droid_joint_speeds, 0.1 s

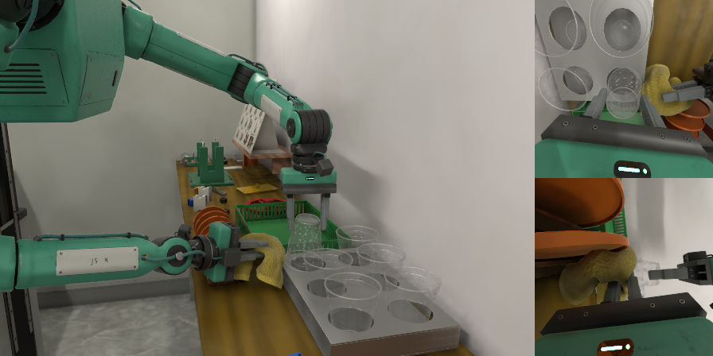R joints -24 -2 -28 100 -31 0 107, 427 40 87, 88 45 -17, 15 8 99, 12. L joints 68 22 -96 95 67 -78 164, 526 36 141, 1 0 -100, -100 3 -1, 59. Torso joints 817. Base. Camera 347 -817 452, 11 97 -23, 99 -11 0

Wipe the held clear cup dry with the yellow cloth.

[0.00, 0.00, 0.00, 0.00, 0.00, 0.00, 0.00, 0.93, -0.01, 0.01, 0.00, -0.01, -0.01, 0.02, -0.02, 0.49, 0.000, 0.000, 0.000, 0.00]
